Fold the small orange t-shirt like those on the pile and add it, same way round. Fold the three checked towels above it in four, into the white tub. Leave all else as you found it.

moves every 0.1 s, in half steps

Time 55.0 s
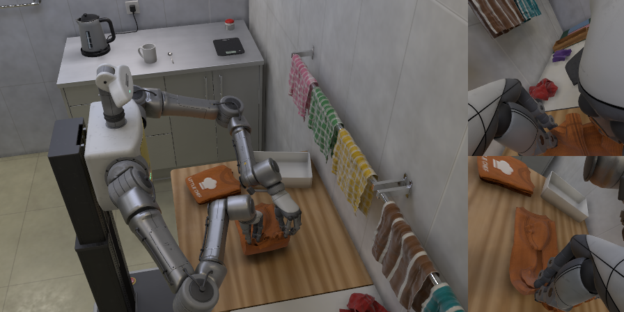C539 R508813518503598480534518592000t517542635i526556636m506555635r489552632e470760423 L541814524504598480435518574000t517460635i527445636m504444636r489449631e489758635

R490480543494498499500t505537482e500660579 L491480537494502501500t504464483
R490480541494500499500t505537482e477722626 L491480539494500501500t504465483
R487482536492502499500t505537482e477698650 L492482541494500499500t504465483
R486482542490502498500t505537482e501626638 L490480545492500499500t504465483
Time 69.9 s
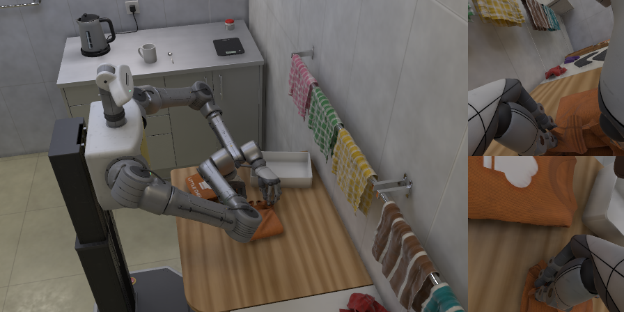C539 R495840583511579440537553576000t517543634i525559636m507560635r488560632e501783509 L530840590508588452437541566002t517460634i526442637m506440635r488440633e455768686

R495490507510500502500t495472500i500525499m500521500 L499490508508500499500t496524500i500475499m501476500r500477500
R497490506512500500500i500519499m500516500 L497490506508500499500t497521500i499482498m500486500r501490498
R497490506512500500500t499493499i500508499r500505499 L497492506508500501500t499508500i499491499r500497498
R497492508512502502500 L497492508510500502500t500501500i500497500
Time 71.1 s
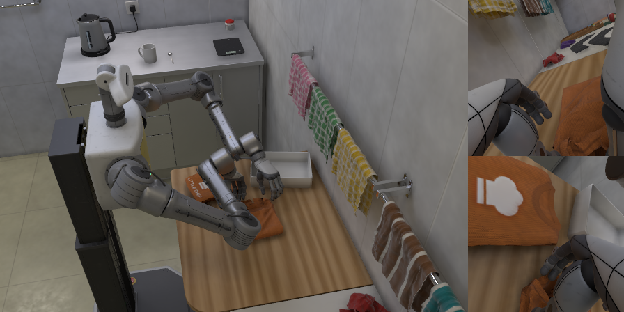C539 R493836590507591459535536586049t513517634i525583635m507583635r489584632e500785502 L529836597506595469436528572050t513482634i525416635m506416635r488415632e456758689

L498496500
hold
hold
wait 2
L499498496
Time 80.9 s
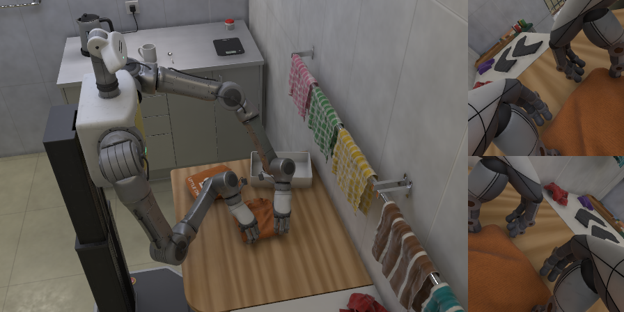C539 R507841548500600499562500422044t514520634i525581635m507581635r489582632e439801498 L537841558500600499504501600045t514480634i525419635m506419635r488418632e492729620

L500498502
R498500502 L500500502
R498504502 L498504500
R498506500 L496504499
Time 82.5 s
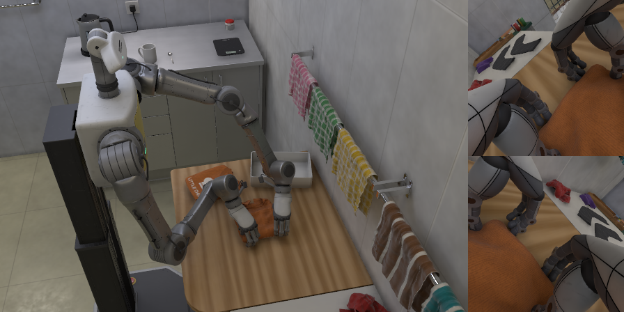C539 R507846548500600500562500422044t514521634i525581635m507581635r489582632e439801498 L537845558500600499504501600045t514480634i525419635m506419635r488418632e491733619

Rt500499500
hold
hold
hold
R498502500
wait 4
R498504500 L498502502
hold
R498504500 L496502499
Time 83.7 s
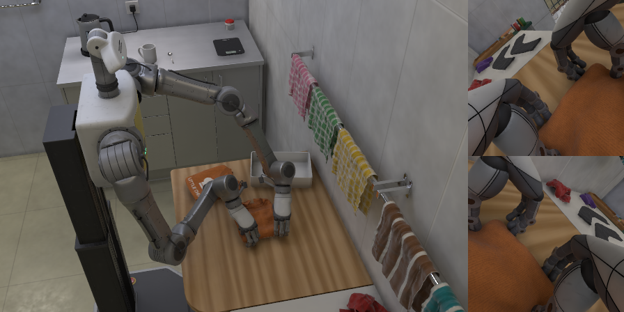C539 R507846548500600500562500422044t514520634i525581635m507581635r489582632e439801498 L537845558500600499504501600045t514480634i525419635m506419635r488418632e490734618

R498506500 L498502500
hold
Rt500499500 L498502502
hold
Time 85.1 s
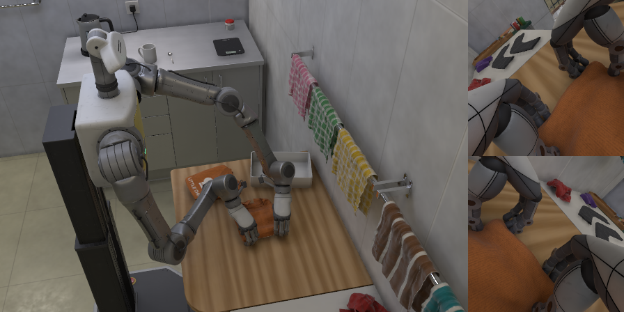C539 R506846549499600500562501422036t514524634i525577635m507576635r489577632e438801499 L537846559500600500503500600037t514476634i525424635m506424635r489424632e490735619

R497504508t500503500i500495500m500495500r500494500 L497504508500500500500i500505500m500505500r500506500
R497504508t500503500i500495500m500495500r500494500 L496504509t500497500i500505500m500505500r500506500
R497504508i500495500m500495500r500494500 L494504509t500497501i500506500m500505500r500506500
R495506507t500502501i500495500m500495500r500494500 L494504509t500498501i500506500m500506500r500506500
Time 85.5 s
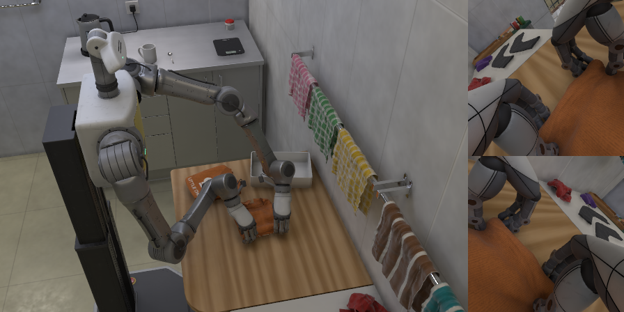C539 R506846551499600500562500422024t515530633i525571636m507569635r489568632e438801500 L537846561500600500503500600025t515471634i525429636m506430636r489432632e490734620

R495506507t500502501i499494500m500495500r500494500 L494506509t500497501i500506500m500506500r500506500
R495504507t500502501i499494500m500495500r500494500 L496506511t501496500i500507499m500506499r500506500
R495506507t500502501i500493500m500495500r500494500 L496506511t501496500i500507499m500506499r500506500
R497506508t500503501i500493500m500495500r500494500 L496506509t501496500i500507499m500506499r500506500
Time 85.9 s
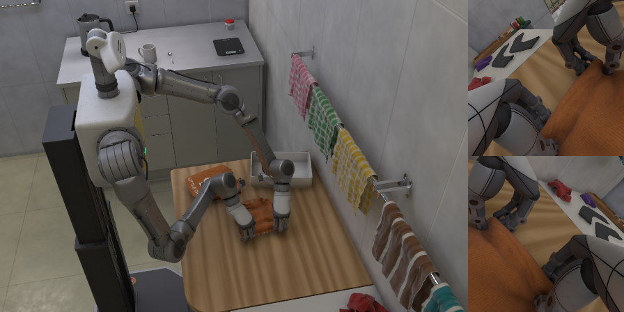C539 R505846552500600500562500422013t516535634i525566636m507563636r489560632e438801501 L537846562500600500503500600015t516466634i525435636m506436636r489440632e490734621

R497506506t500503501i500492499m500494500r500494500 L497506508t501496500i499507499m500506499r500506500
R497506504t501504501i499491499m500494500r500494500 Lt501496500i499502499m500506499r500506500
Rt501505500i499493499m500493499r500495499 Lt500499500m500506499r500505499
Rt501507500i499496499m500493499 Lm500507499
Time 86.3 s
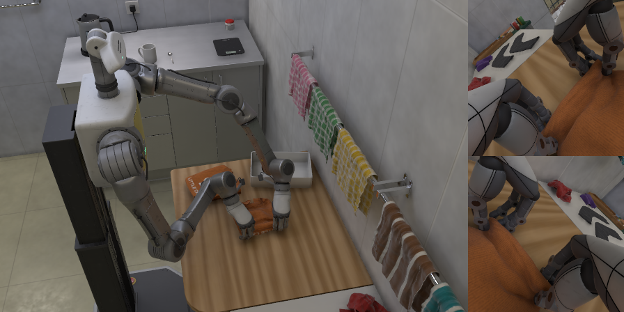C539 R505846553500600500562500422006t516538635i526562637m507559637r489553632e438801502 L537846563500600500503500600012t516465635i525435636m506439636r489447632e490734621

R498506502t500502499m500492498 Lt500497499i500503499m500502498r500497500
Rt502517494i498485495m499493496 Lt502484496i499510497m500505497
R498506500t504529488i496477492m498489494 Lt503472490i497517494m499509495r500497500
Rt505538483i494474490m498487493 Lt504466485i496520492m499512494
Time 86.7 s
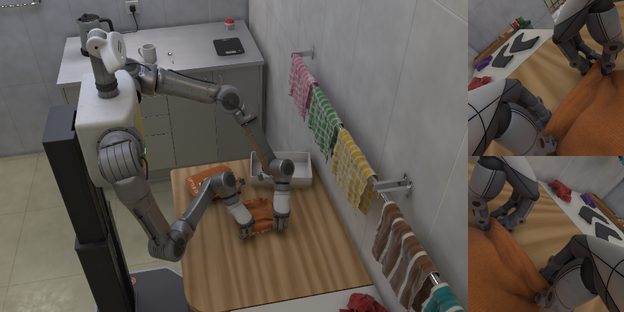C539 R505846553500600500562500422003t517539635i527559637m507557637r489552631e438801502 L537846563500600500503500600007t517462634i525438635m507439636r489445631e490734622

Rt505537483 Lt504468485i497519492
R498506500t505537483 Lt504469485r500501500
Rt505538483 Lt504469486
Rt505538483 Lt504469485m499513494
Rt505538483 Lt504468485
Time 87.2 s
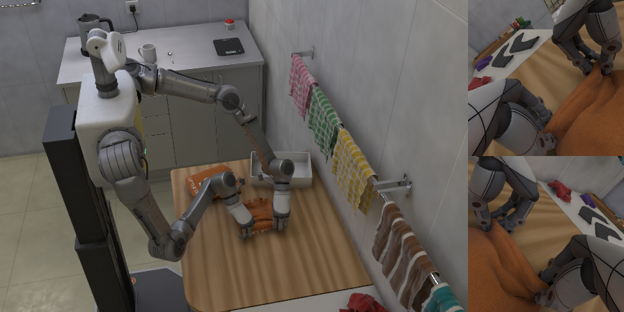C539 R505846553500600500562500422002t517539635i527557637m505558637r489552631e438801502 L537846563500600500503500600006t517460633i526439635m506439636r489446631e490734622

Rt505538482m500485492 Lt504468485m500514494
Rt505538482 Lt504468485
Rt505538482 Lt504468485i495519492
Rt505538482i492477490 Lt504468485r500501500
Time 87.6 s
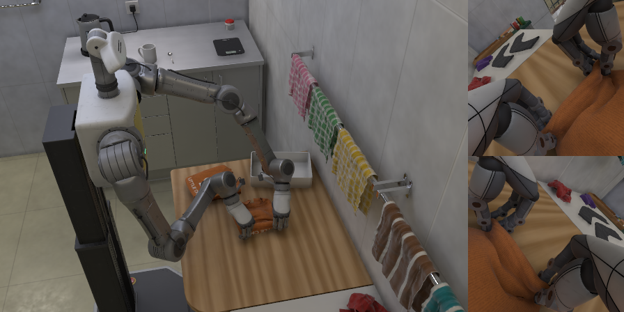C539 R505846553500600500562500422002t517539635i527557637m502557637r489551631e438801502 L537846563500600500503500600006t517460634i525438635m508439636r489446631e490734622

Rt505538482m504486493 Lt504468485
Rt505538482 Lt504468486
Rt505538482 Lt504468486
Rt505538482 Lt504468485
Rt505538482 Lt504468485i498520492
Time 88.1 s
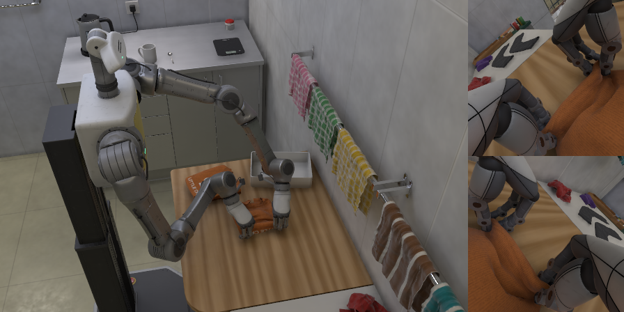C539 R505846553500600500562500422001t517539635i528557637m508557637r489551631e438801502 L537846563500600500503500600006t517460634i523438635m508439637r489447631e490734622

R496500499t505538482 L498500502t504468485
R496494499t505538482 L497492504500498500500t504468485
R496482501t505538482 L497480506t504467485m498514493r500501500e500488522
R495468503500498500500t505538482 L497466508500496498500t504467485e504480531
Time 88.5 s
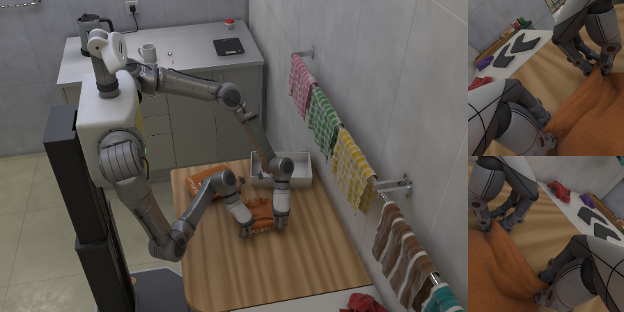C539 R505843553500600500562500422001t517539635i527557636m508557637r489551631e438801502 L536844564500600500502500600005t517460634i523439636m507439637r489447631e491732624

R495458505t505539482 L496454509t504467485i498520491e506472534
R495454507500496500500t505539482 L496448511500496500500t504467485m499515493e507464530
R495452507500494500500t505539482e499500514 L497448514500494500500t504467484
R497450508500492500500t505539482e483502527 L497448516500492500500t504467484
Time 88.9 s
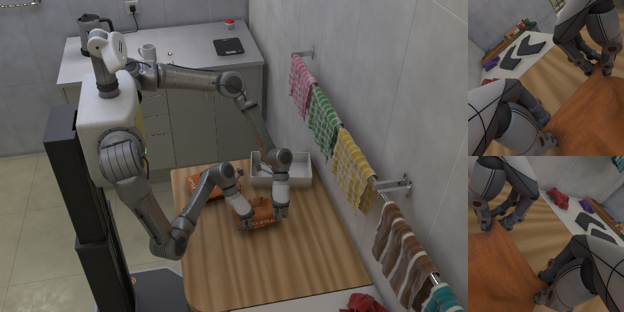C539 R504834554500600500565500424001t517539635i528557636m508557637r489551631e438801503 L536834566501600500499500600005t517460634i523439636m508439637r489448631e492724632

R497450508500490500500t505539482e475502534 L497448518500490500500t504467484
R496450509498490500500t505539482e478502533 L496446520500488500500t504467484
R496452509498488498500t505539482e484500532 L494448523500488500500t504467484
R496452509500488498500t505539482e486500530 L493448525500488500500t504467484
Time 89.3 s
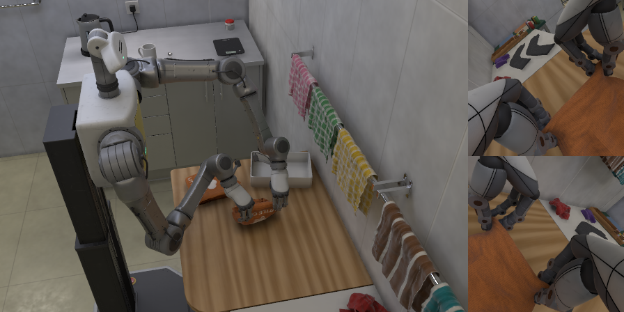C539 R504823556500600500571500429001t517539635i528557636m508558637r489551631e434802510 L535823570501600500491500600005t517460634i523439636m508439637r489448631e492714639

R496452509500488500500t505539482e488498530 L493450525500488500500t504467484
R496452509500486500500t505539481m498485492e492496531 L493450525500488500500t504467484
R499456508500486500500t505539481i492477489e495496526 L495452526500488500500t504467484
R499458508500486498500t505539482e498496524 L495456526500486500500t504467484
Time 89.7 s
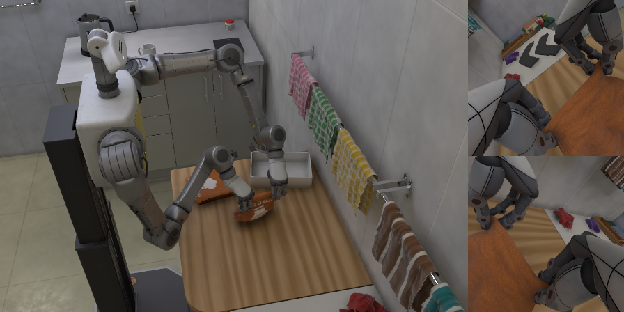C539 R504815558499600500576500435001t517540635i527557637m510557637r489551631e431801516 L534815575501600500483500599005t517460634i523439636m508439637r489448631e490705647

R499460506498484498500t505539482e504496513 L493458525500484500500t504467484
R499460504498480498500t505539482e512496502 L491460525498480500500t504467484
R502462502498478498500t505538482i493475489e517498495 L491460525498478498500t504467484
R504464503498478498500t505538482 L491462525498476498500t504467484
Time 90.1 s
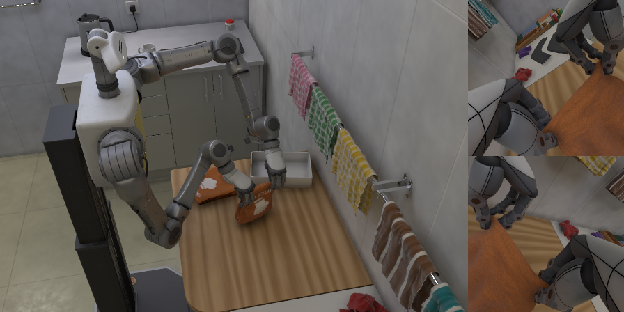C539 R504806559501600499585499447001t517540635i526558637m510557637r489551631e432801517 L532806581501600499468502595005t517460634i523439636m509439637r489448631e486699656

R506464503496476497500t505538482 L489462526498476498500t504467484
R506464503497476495500t505539482 L487462526498476498500t504467484
R508464503499476496500t505539482 L487464526499476496500t504467484
R508466501498476498500t505539482 L487466524499476496500t504467484
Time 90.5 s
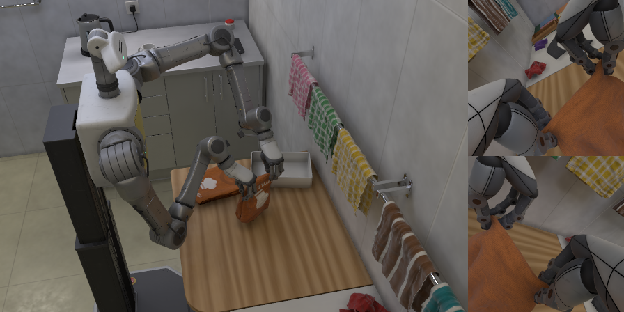C539 R506799560504600497593496462001t517540635i526558637m510557637r489551631e437800515 L530799586504600498453504588005t517460634i523439636m509439637r489448631e481695666

R508468501498476498500t505539482e533494484 L487468524498476498500t504467484
R510470502498476498500t505539482 L487468524496476497500t504467484
R512472502498476498500t505538482 L485472524498476498500t504467484
R512474502499476496500t505538482 L486474522498476498500t504467485
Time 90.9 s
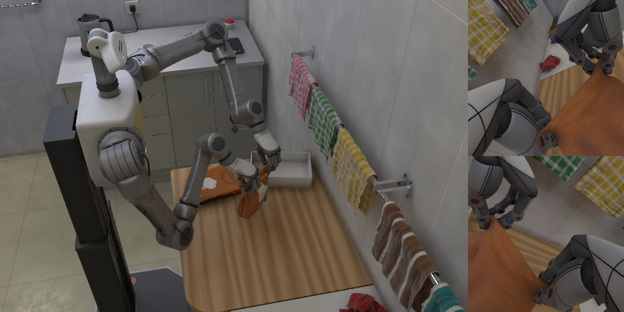C539 R509793561506600497598494479001t517540635i526558637m510557637r489551631e443799512 L527793591506600497439506579005t517460634i523439636m509439637r489448631e475694675

R510478502499476496500t505538482 L486478520498476498500t504467485
R510480502498476498500t505538482 L486480520498476498500t504467484i498521491
R509482504498476498500t505538482 L486482520499476496500t504467484
R511486504499476496500t505538482 L487484518499476496500t504467484
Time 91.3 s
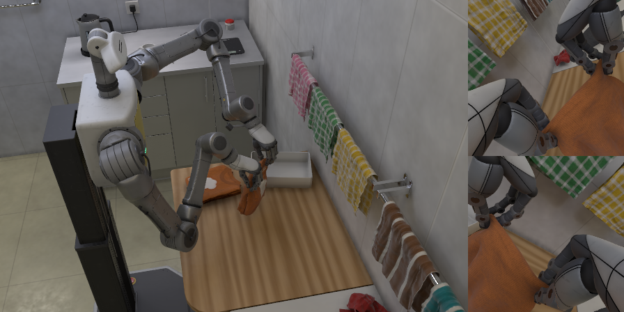C539 R511789563508600496600492496001t517540635i526558637m510557637r489551631e447798509 L524789595509600497426509567004t517460634i519440635m507441636r489448631e469696681

R511486504501476496500t505538482 L487486518500476498500t504466484
R511486504500476498500t505538482 L489486516500476498500t504466484
R511486504500476498500t505538482 L489486516500476498500t504466484
R513486506501476496500t505538482 L487488516501476496500t504466484
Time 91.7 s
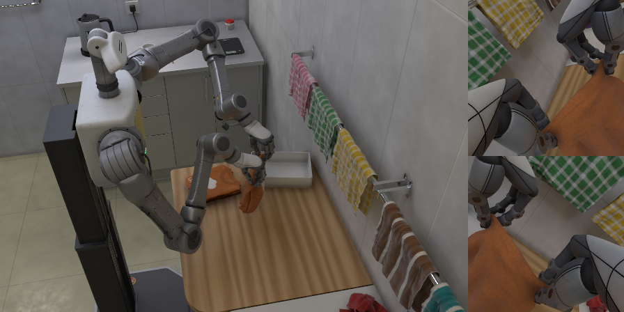C539 R514787565511599498599490513001t517540635i526558637m510557637r489551631e451797506 L522786599510599498416510554004t517460634i519440635m507441637r489448631e465697685

R513486508503476496500t505538482e527492476 L487488516503476496500t504466484
R515488509502476498500t505538482e537486466 L487488516502476498500t504466484
R515488509500476498500t505538482e548480458 L487488514500474498500t504466484
R515488509501476496500t505538482e551476452 L487488514501474496500t504466484
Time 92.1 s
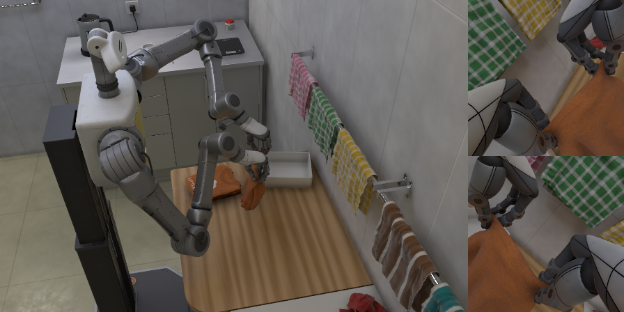C539 R517785567512599500596488527001t517540635i526557637m510557637r489551631e458794501 L520784602512599500409511540004t517460634i519440635m507441636r489448631e463698687

R515490509500476498500t505538482e544478459 L487490514501476496500t504466484
R516490511500476498500t505538482 L487490514500476498500t504466484
R516490513502476498500t505538482 L487492514500476498500t504466484
R516490515503476496500t505538482 L485492514502476498500t504466484
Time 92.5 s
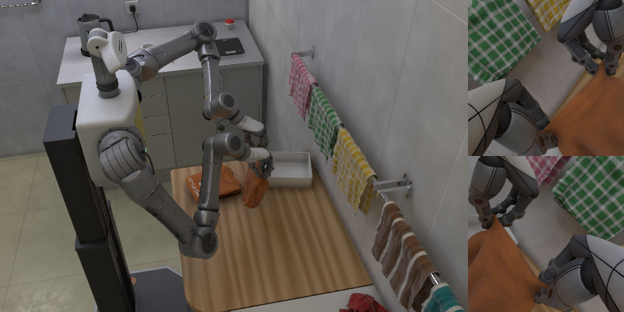C539 R521783571514599502588486545001t517540635i526557637m510557637r489551631e465791495 L518783606514599502403513522004t517461634i519440635m507441636r489448631e462700688

R518492513501474496500t505538482 L486492512502476498500t504466484
R518494513500476498500t505538482 L486492510500476498500t504466484
R520494514502476498500t505538482 L488494510501476496500t504466484
R519494516502476498500t505538482 L488496510501476496500t504466484
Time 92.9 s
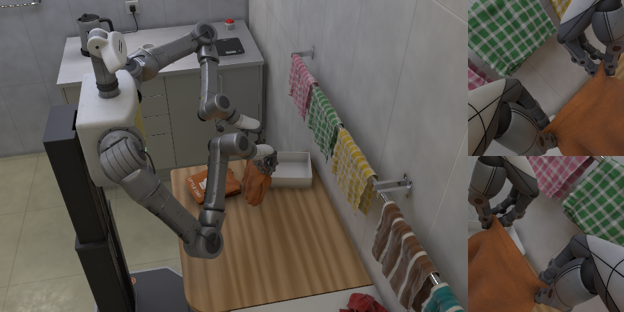C539 R524782574515599504580485558001t517540635i526557637m510557637r489551631e469788493 L516781608515599504401515507004t517461634i519440635m507441636r489448631e463702688

R518496513501478496500t505538482 L488496510502478498500t504466484e512504490
R516496513501480496500t505538482 L488496508502482498500t504466484e512502492
R513498508502484498500t505538482 L489496504502486498500t504466484e511502494
R509498506502488500500t505538482 L491498502500488498500t504466484
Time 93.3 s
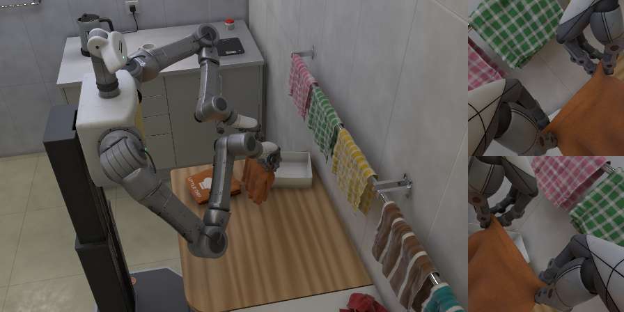C539 R528781578516598507571484568001t517540635i526557637m510557637r489551631e473785491 L514781610516598507402516494004t517461634i519440635m507441636r489448631e465703686

Rt505538482 Lt504466484
Rt505538482m496485493 Lt504466484
Rt505538482 Lt504466484
Rt505538482 Lt504466484
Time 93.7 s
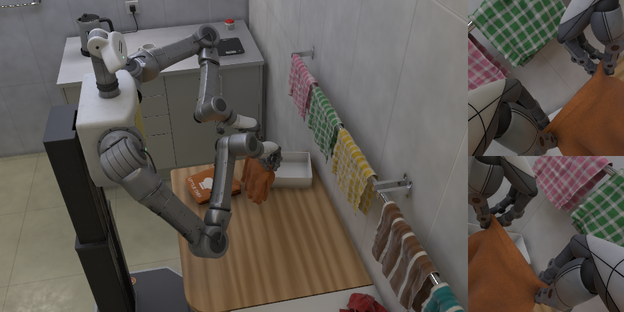C539 R528781578516598508569484570001t517540635i526557637m510557637r489551631e474785490 L513781610516598507402517491004t517461634i519440635m507441636r489448631e465704686

Rt505538482 Lt504466484
Rt505538482 Lt504466484
Rt505538482 Lt504466484
Rt505538482 Lt504466484
Rt505538482 Lt504466484
Rt505538482 Lt504466484
Rt505538482 Lt504466484
Rt505538482 Lt504466484
Rt505538482 Lt504466484
Rt505538482 Lt504466484
Rt505538482 Lt504466484
Rt505538482 Lt504466484
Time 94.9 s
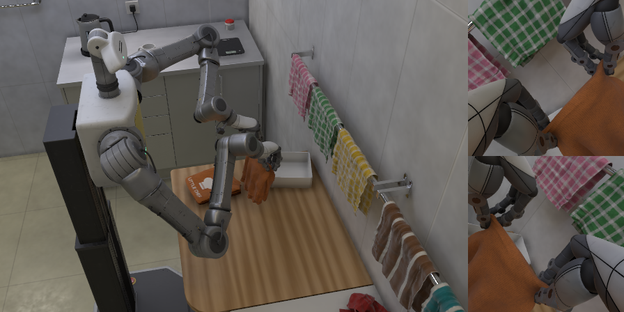C539 R528781578516598508569484570001t517540635i526557637m510557637r489551631e474785490 L513781610516598508402517491004t517461634i519440635m507441636r489448631e465704686

Rt505538482 Lt504466484 B497502500
Rt505538482 Lt504466484 B490508500
Rt505538482 Lt504466484 B479516500
Rt505538482 L489496504500500500500t504466484 B467525500
